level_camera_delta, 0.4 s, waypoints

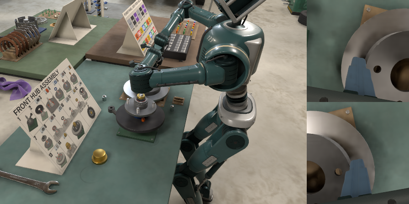R 24 766 1383, -24 97 5, 21 0 98, 0. L -16 765 1200, -25 97 5, 23 0 97, 0. Base. Camera 845, 3 57 82, 100 -6 0

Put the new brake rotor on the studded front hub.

R501525499500500500501 L500524501500500500501 B500500500
